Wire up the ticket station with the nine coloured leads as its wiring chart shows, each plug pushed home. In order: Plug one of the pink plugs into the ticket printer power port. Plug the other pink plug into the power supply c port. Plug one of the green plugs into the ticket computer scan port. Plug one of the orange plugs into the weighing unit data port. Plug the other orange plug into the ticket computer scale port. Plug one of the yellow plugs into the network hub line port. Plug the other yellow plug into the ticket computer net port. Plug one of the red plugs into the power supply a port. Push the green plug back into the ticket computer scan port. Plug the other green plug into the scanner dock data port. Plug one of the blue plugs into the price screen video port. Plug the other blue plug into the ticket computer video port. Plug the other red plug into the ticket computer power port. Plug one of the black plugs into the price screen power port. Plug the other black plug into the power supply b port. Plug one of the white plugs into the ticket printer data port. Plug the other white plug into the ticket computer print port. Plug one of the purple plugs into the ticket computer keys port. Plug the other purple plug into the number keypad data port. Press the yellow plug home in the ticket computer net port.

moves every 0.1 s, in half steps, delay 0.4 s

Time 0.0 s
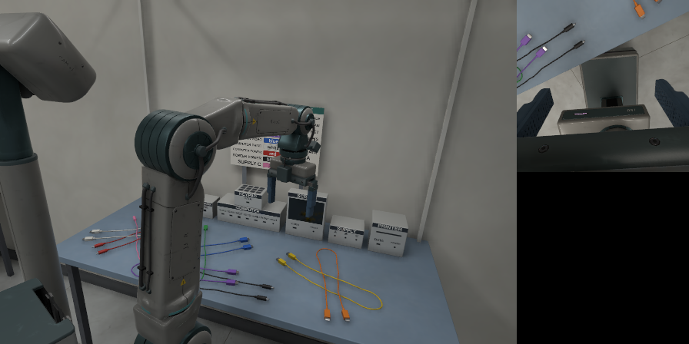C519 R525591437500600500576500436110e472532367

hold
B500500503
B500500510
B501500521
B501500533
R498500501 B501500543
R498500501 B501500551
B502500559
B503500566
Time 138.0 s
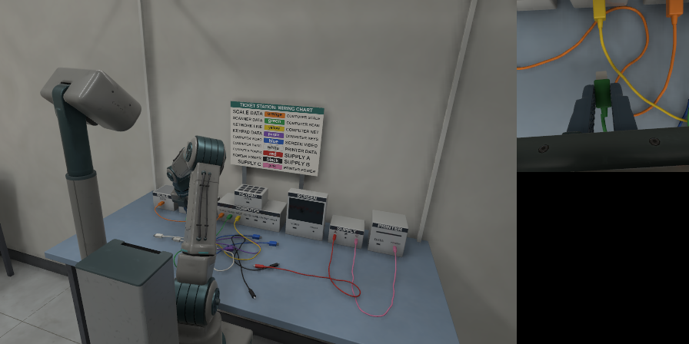C519 R432657554511593535596500471016e465566465

R493530543
R504524528
R507514514
hold
hold
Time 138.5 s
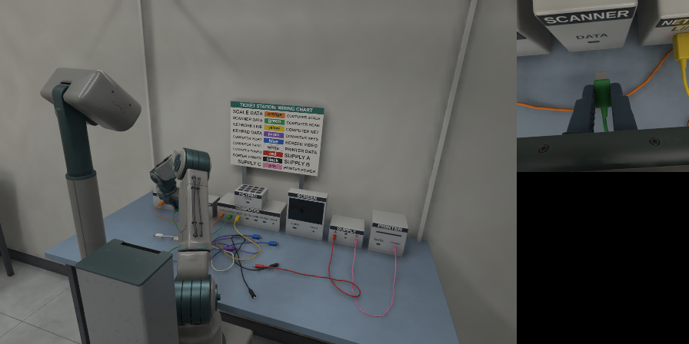C519 R416663575516588545594500467016e453580480

hold
hold
R506498513
R512496526498500501500
R513498530
R510500527
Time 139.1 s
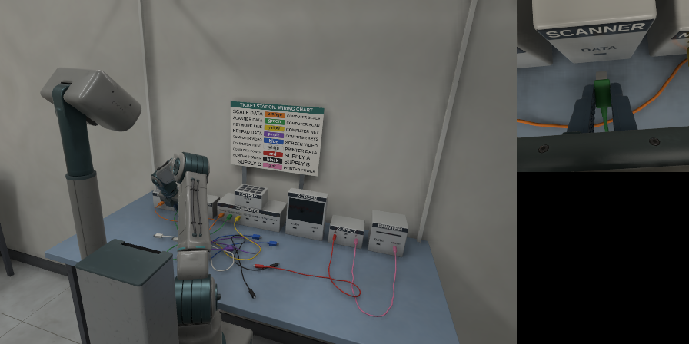C519 R416666578516587546594500467016e452583483

R507498522
R510500522
R509500521
hold
hold
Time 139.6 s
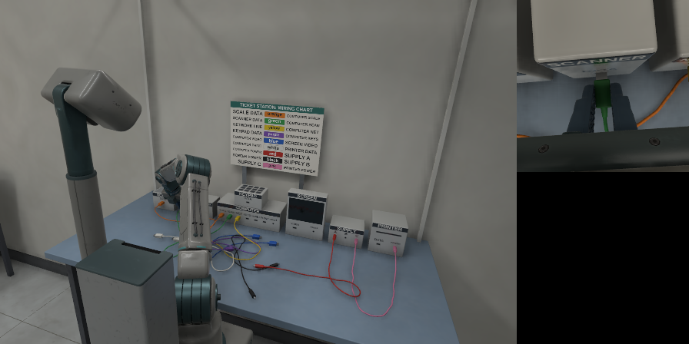C519 R418666583516588545594500467016e453586486

R505500511
hold
hold
R504500502
R499500496
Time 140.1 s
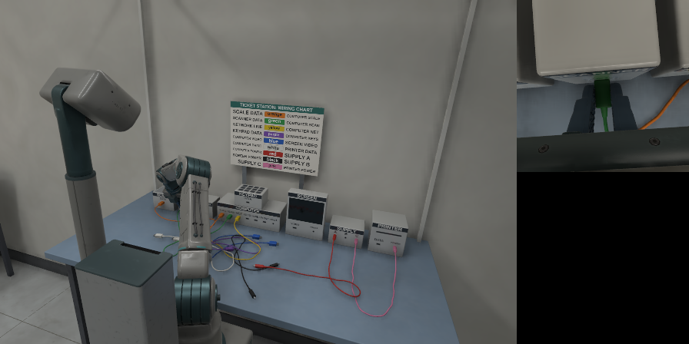C519 R418666585516588544594500467016e453588488

hold
hold
R502498496
hold
R502498496500500500510
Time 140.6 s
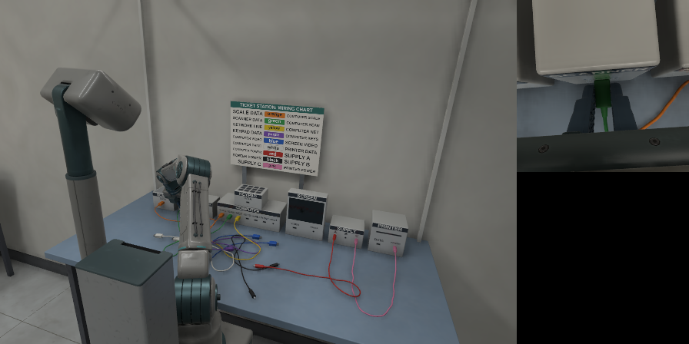C519 R418666585515588545594500467016e453587487

hold
R499498496
R499500498
R499496496
R505472482500504500500
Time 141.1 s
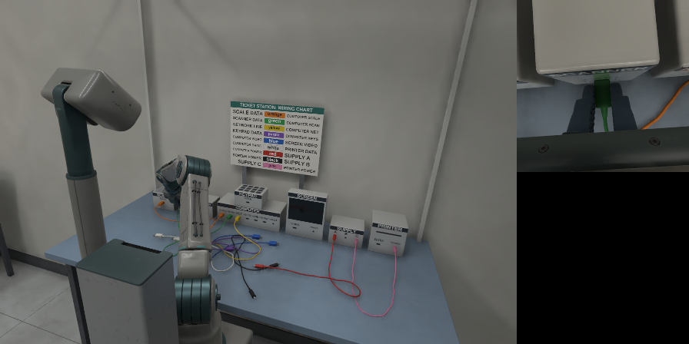C519 R418666585515588546594500467018e453587487

R515450464500510500500
R552448444500524500500
R594464433500538500509e533440445
R621482429500546500500
R632496432499550498500
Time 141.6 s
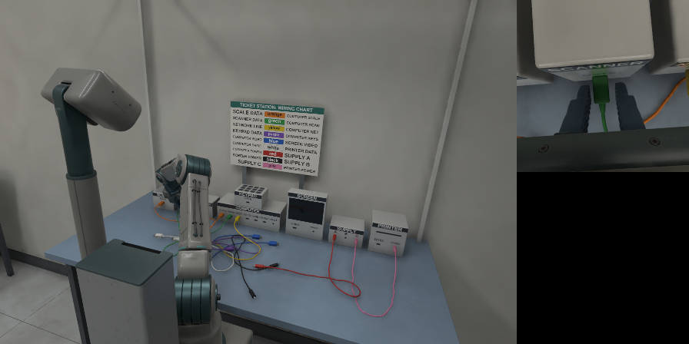C519 R419664583516588545594500466026e453585485

R632500432499550498500
R632500432499550498500
R634500431500552500500
R632502432499552498500
R629502431499550498500e531482470
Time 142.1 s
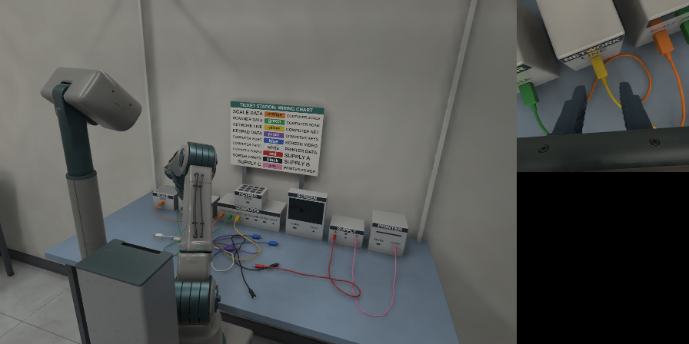C519 R442656567530587539579501438035e460571471

R629500431499550498500
R628500429499550498500
R625500432499550498500
R617502434501548497500
R609508440502544499500
